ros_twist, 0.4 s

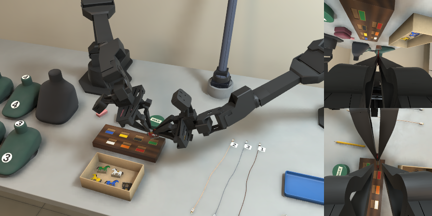R 423 -155 908, -9 41 -91, 99 10 -5, 14. L 419 -126 899, 6 -91 -41, 99 9 -5, 1. Camera 1137 121 1583, -75 -24 -62, -30 95 -1

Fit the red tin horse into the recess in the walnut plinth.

right_twist: {linear: {x: -0.004, y: 0.008, z: -0.031}, angular: {x: -0.01, y: 0.01, z: 0.00}}
right_gripper: {position: 0.014}
left_twist: {linear: {x: 0.001, y: 0.000, z: 0.000}, angular: {x: 0.00, y: 0.00, z: 0.00}}
left_gripper: {position: 0.000}
